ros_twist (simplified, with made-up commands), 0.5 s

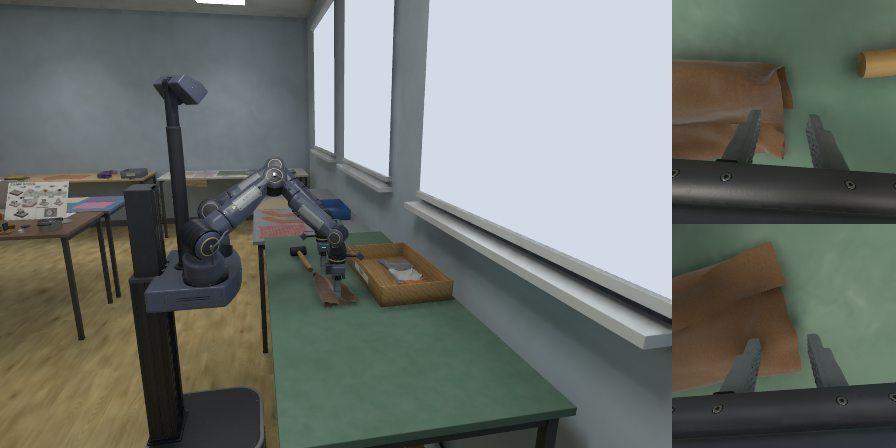R 538 -184 55, -1 1 -100, -9 -100 -1, 44. L 531 96 54, 0 0 -100, 8 100 0, 44. Base. Camera 260 -1587 688, 19 95 -25, 98 -19 0

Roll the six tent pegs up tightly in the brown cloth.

right_twist: {linear: {x: -0.001, y: 0.000, z: -0.002}, angular: {x: -0.01, y: 0.00, z: 0.15}}
right_gripper: {position: 0.044}
left_twist: {linear: {x: -0.002, y: 0.001, z: -0.004}, angular: {x: 0.00, y: 0.01, z: 0.15}}
left_gripper: {position: 0.044}
cmd_vel: {linear: {x: 0.000, y: 0.000}, angular: {z: 0.000}}
